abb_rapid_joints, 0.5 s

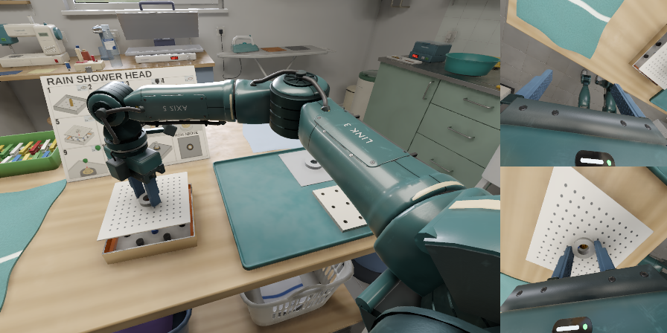R joints 96 19 -96 73 -83 88 -60, 541 -79 89, 0 0 -100, -91 -41 0, 39. L joints 119 44 -98 87 -70 103 -136, 481 244 253, 0 0 -100, 0 -100 0, 110. Torso joints 379. Base. Head -35 36. Camera 102 -50 443, 67 -46 -59, -57 -82 0
T_ROB_R: MoveAbsJ [96.5,18.5,-96.1,73.0,-83.1,88.2,-59.9], vmax, fine, tool0;
T_ROB_R: g_MoveTo 39.2;
T_ROB_L: MoveAbsJ [119.0,44.3,-98.2,87.1,-69.8,103.3,-136.3], vmax, fine, tool0;
T_ROB_L: g_MoveTo 110.0;
Set_torso [378.9];
Set_base [0.0,0.0,0.0];
Set_head [-34.5,35.9];

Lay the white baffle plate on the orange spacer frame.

T_ROB_R: MoveAbsJ [94.9,19.7,-95.9,73.9,-83.3,86.2,-59.6], vmax, fine, tool0;
T_ROB_R: g_MoveTo 0.7;
Set_base [0.1,0.0,0.0];
